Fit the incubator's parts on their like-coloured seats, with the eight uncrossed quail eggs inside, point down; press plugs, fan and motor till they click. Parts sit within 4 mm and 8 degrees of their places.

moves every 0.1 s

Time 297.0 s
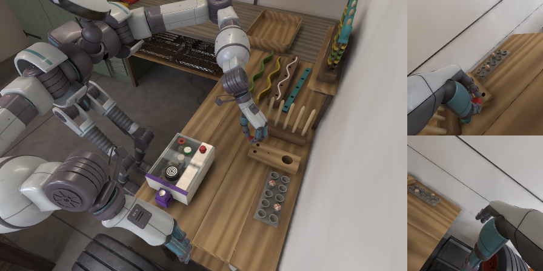C551 R471651293499600500590501455119t521486652i530630654m506630654e338629310 L547698406505600497427506568013t521460653i534427655m509426654e519623540

L447485498t503486496i498509497m500506498e498488500
Re500499500 L446486498t503484495m500507497e499490498
L446485496t503482495i498510497e499488493
L446485496500500501500e499486490
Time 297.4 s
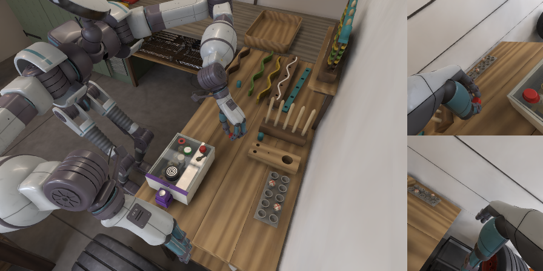C551 R471651293499600500590501455119t521486652i530630654m506630654e338629310 L524691405506600497427506568013t522460653i534427655m509426654e518618539

L445488497e500490488
L446484495m499507497e500488486
L446485495e499485480
L445488496e499485478
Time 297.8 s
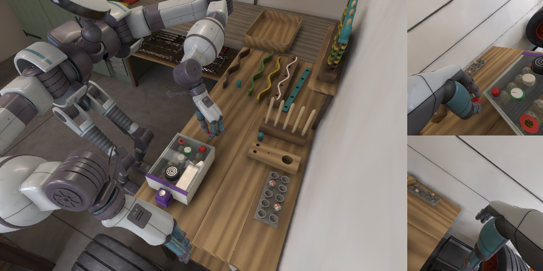C551 R471651293499600500590501455119t521486652i530630654m506630654e338629310 L502686404505600497427506568013t522460653i535427655m509426654e518614533

L445488495e499487474
L445491495e499489470
L450498496e499493469
L457504497e499495471
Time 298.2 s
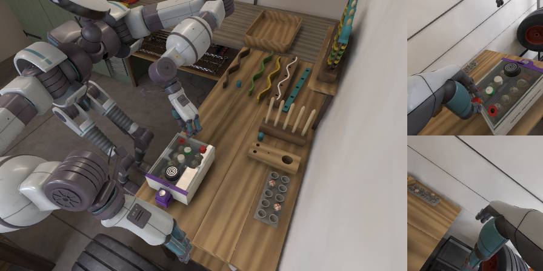C551 R471651293499600500590501455119t521486652i530630654m506630654e338629310 L480684402505600497427506568013t522460653i535427655m509426654e518609522

L471510498
L484511498
L494510500
L499506500
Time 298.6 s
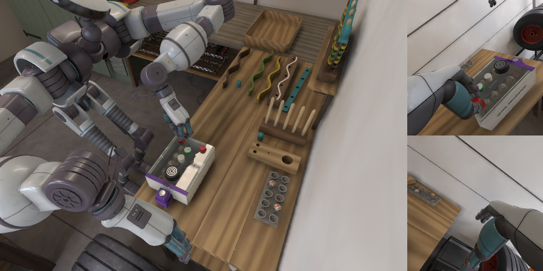C551 R471651293499600500590501455119t521486652i530630654m506630654e338629310 L474687402505600497427505568013t522460653i535427655m509426654e518610515

hold
hold
hold
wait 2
L501504500i497511496
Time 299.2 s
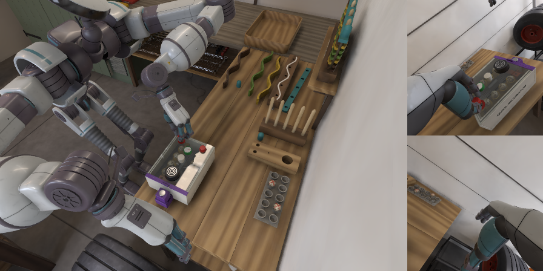C551 R471651293499600500590501455119t521486652i530630654m506630654e338629310 L474688402505600497427505568013t522460653i535427655m509426654e518611515

L501507499
L501509499
L501508500
L500506500
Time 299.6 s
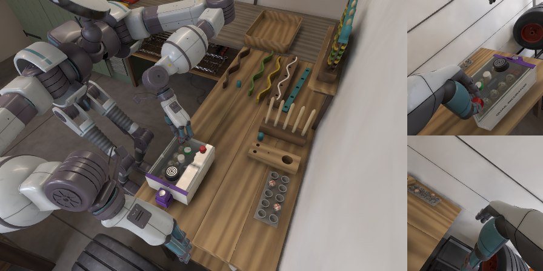C551 R471651293499600500590501455119t521486652i530630654m506630654e338629310 L475691401505600497427505568013t522460653i534427655m509426654e518613514

L500504500500499500500
L500502500
hold
hold
hold
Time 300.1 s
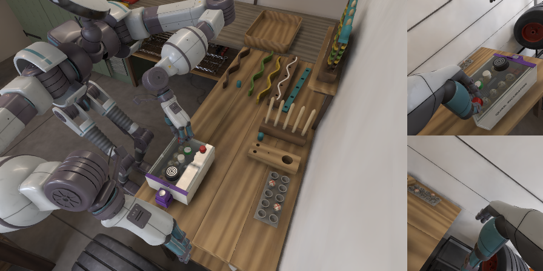C551 R471651293499600500590501455119t521486652i530630654m506630654e338629310 L475692401505600497426505567013t522460653i534427655m509426654e518614514

hold
L500505500t503473490i497516494m500511496e500499499
L500508500t505461483i496522491m499517492
L500511500t505461482
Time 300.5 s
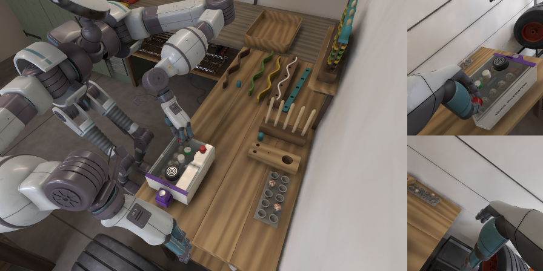C551 R471651293499600500590501455119t521486652i530630654m506630654e338629310 L474693401505600497426506567011t522459653i534428655m509426654e518613514

L500513500t505461482i496523490m499518491
L501515500
L501515500i495521491m499519491
L500516499
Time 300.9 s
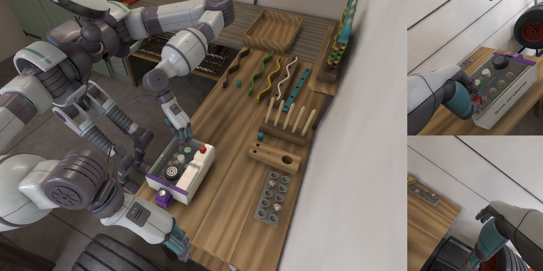C551 R471651293499600500590500455119t521486652i530630654m506630654e338629310 L474694402505600497426506567010t522458652i536429655m509426654e519615514

hold
hold
L501516500
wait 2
L501510499
L501505499
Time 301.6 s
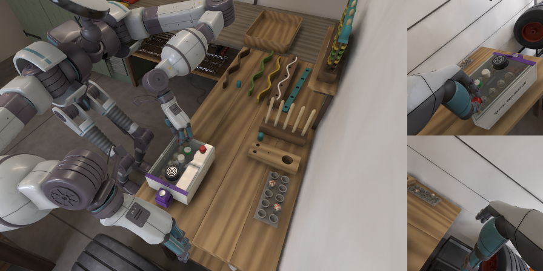C551 R471651293499600500590500455119t521486652i530630654m506630654e338629310 L474694402505600497426506567010t522458652i535428655m509426654e519615514

L501501499e499496499
L501499500
L500497500
L500496500t505464485i495520492m499518491
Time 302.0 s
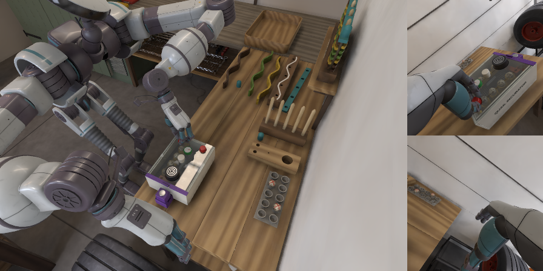C551 R471651293499600500590501455119t521486652i530630654m506630654e338629310 L475693402505600497426505567010t521458652i535428655m509426654e518614514

Lt504471489i496517494m499515493
Lt503473490i496516494m499514494
Lt504471489m499515494
Lt504472490m500514494
hold
Lt504468487i497517493m500516493
Lt504472489i497516494m499514494
hold
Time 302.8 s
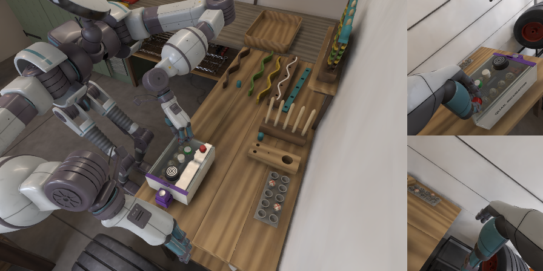C551 R471651293499600500590501455119t521486652i530630654m506630654e338629310 L475693402505600497426505567011t521459653i535429655m509426655e518613514

Li496515494
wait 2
L500501500
L500502500t502479493i497511496m500510496
L500502500t501493498i499504499m500504499
Lt500501500i500499500m500499500
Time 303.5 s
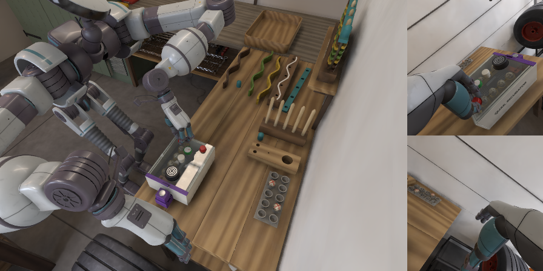C551 R471651293499600500590501455119t521486652i530630654m506630654e338629310 L475693402505600497426505567012t521459653i535428655m509426655e518614514

hold
Li500499500
Lt500500499i500499500m500499500
Lt500502500i500497500m500497500
Lt500507500i500492499m500493500
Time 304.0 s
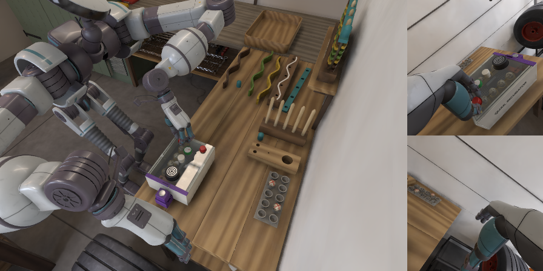C551 R471651293499600500590501455119t521486652i530630654m506630654e338629310 L475693402505600497426505567018t521462653i535425655m508422655e518614514

Lt500508500i500489498m500491499
Lt500505500i499492499m501495499
Lt500501500i499497500m501499500
Li499501501
L500499500
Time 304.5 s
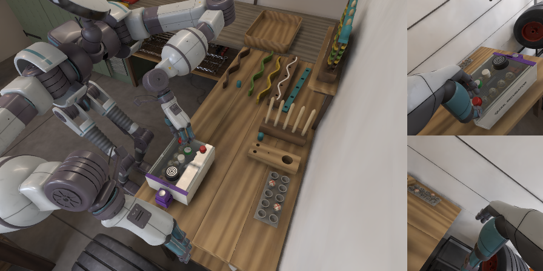C551 R471651293499600500590501455119t521486652i530630654m506630654e338629310 L475693402505600497426505567031t521468653i534416654m509416654e518614514

L500490500
L500479500501500501500
L498470502502500502500e496479507
L495466506502500503500e494476509
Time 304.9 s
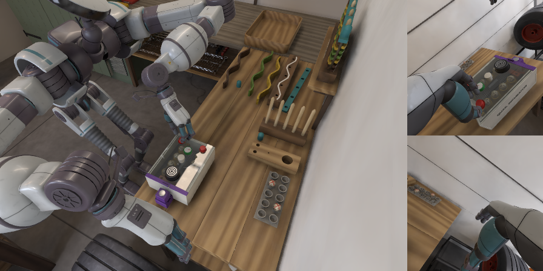C551 R471651293499600500590501455119t521486652i530630654m506630654e338629310 L474686402503600499426503567030t521467653i534417655m509417655e517610515

L489461513e493474513
L484461519501501501500e493476516
L483465521e492477515
L485472519
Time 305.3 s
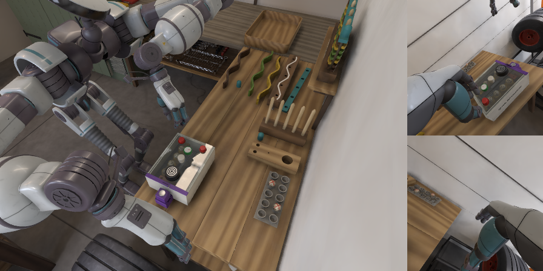C551 R471651293499600500590501455119t521486652i530630654m506630654e338629310 L469672407502600499426502568030t521467653i534417655m509417655e515599521

L489480513
L493487508
L497493504
L498496503
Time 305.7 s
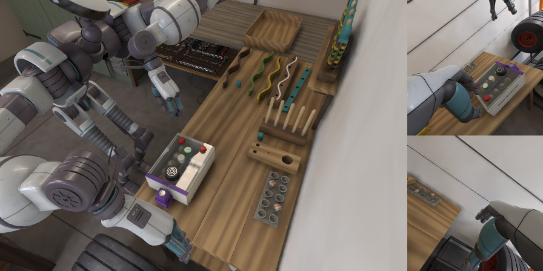C551 R471651293499600500590501455119t521486652i530630654m506630654e338629310 L465664413501600499426502568030t521467653i534417655m509417655e513596525

hold
hold
hold
hold
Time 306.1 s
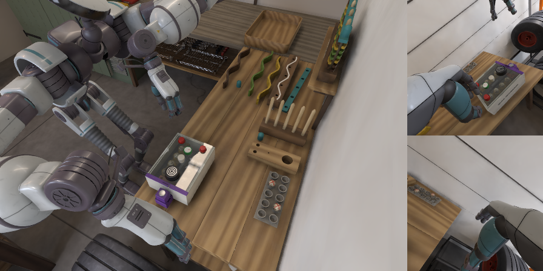C551 R471651293499600500590501455119t521486652i530630654m506630654e338629310 L465664413501600500426501568030t521467653i534417655m509417655e513595525

hold
hold
hold
hold
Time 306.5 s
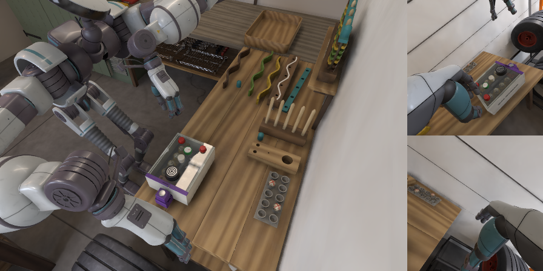C551 R471651293499600500590501455119t521486652i530630654m506630654e338629310 L465664413501600500426501568030t521467653i534417655m509417655e513595525

hold
hold
hold
hold
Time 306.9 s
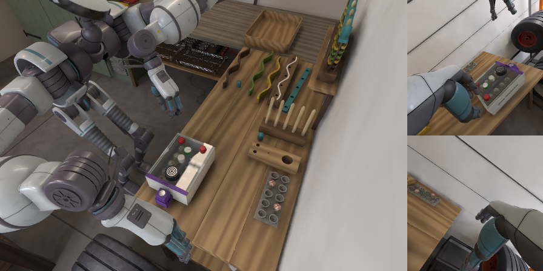C551 R471651293499600500590501455119t521486652i530630654m506630654e338629310 L465664413501600500426501568030t521467653i534417655m509417655e513595525

done
